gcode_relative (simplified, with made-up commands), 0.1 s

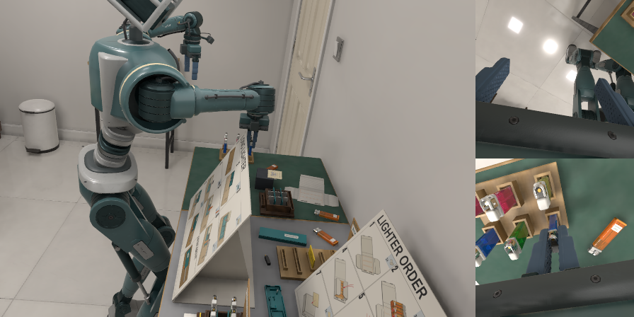R 478 78 75, 0 0 -100, 93 -36 0, 10. L 298 366 281, 0 0 -100, 0 -100 0, 110. Base. Camera -126 -1148 708, 37 81 -46, 93 -36 11

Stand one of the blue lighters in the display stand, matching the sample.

T1 G91 G1 X0.0 Y0.1 Z9.9 A0.0 B0.0 C0.0 S7.2
